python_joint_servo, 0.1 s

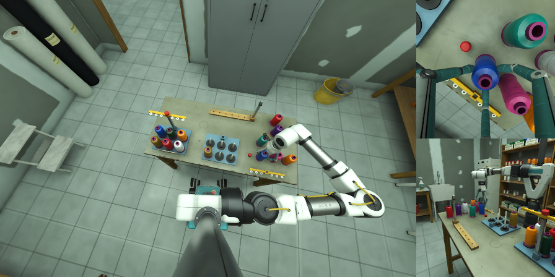R joints 98 91 -101 125 -94 85 -62, 338 -368 90, 0 0 -100, 11 -99 0, 50, tips 0 -31 200, 27 16 200, -28 16 200. Torso joints 333. Base. Camera 73 -9 1033, 36 2 -93, 3 -100 -1
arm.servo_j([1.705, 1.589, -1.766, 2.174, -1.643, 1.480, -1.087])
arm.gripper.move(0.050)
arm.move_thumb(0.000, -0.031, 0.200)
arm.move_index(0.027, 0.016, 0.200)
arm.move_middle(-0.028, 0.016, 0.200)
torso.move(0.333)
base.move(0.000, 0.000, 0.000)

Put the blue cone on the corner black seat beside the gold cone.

arm.servo_j([1.710, 1.590, -1.759, 2.175, -1.636, 1.490, -1.088])
arm.gripper.move(0.033)
arm.move_thumb(0.000, -0.009, 0.193)
arm.move_index(0.000, 0.000, 0.190)
arm.move_middle(0.001, 0.000, 0.190)
